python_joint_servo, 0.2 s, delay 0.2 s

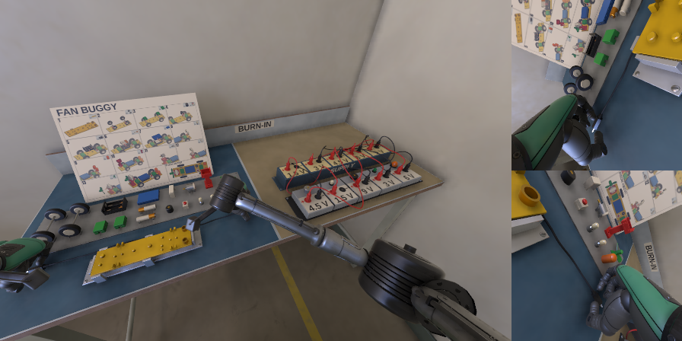R joints 57 8 -66 92 12 -92 28, 516 36 1, 8 -41 -91, 88 45 -12, 12, tips 17 28 107, 18 66 107, 6 43 74, -10 40 66, -22 39 59. L joints 95 115 -112 126 33 -49 36, 336 533 4, -12 40 -91, -99 -14 7, 12, tips 17 -28 106, 17 -66 108, 6 -44 74, -10 -40 67, -21 -39 59. Torso joints 214. Base. Head 0 31. Camera 160 0 472, 76 0 -64, 0 -100 0
right.servo_j([0.990, 0.144, -1.155, 1.603, 0.203, -1.603, 0.487])
right.gripper.move(0.012)
right.move_thumb(0.017, 0.028, 0.107)
right.move_index(0.018, 0.066, 0.107)
right.move_middle(0.006, 0.043, 0.074)
right.move_ring(-0.010, 0.040, 0.066)
right.move_little(-0.022, 0.039, 0.059)
left.servo_j([1.650, 2.007, -1.960, 2.199, 0.581, -0.855, 0.621])
left.gripper.move(0.012)
left.move_thumb(0.017, -0.028, 0.106)
left.move_index(0.017, -0.066, 0.108)
left.move_middle(0.006, -0.044, 0.074)
left.move_ring(-0.010, -0.040, 0.067)
left.move_little(-0.021, -0.039, 0.059)
torso.move(0.214)
base.move(0.000, 0.000, 0.000)
head.move(0.001, 0.540)

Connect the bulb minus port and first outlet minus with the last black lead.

right.servo_j([0.990, 0.142, -1.157, 1.600, 0.205, -1.602, 0.485])
right.move_thumb(0.018, 0.028, 0.107)
right.move_index(0.017, 0.066, 0.108)
right.move_middle(0.006, 0.044, 0.074)
right.move_little(-0.021, 0.039, 0.059)
left.servo_j([1.635, 1.943, -1.927, 2.161, 0.670, -0.914, 0.573])
left.move_middle(0.006, -0.044, 0.075)
left.move_little(-0.022, -0.039, 0.059)
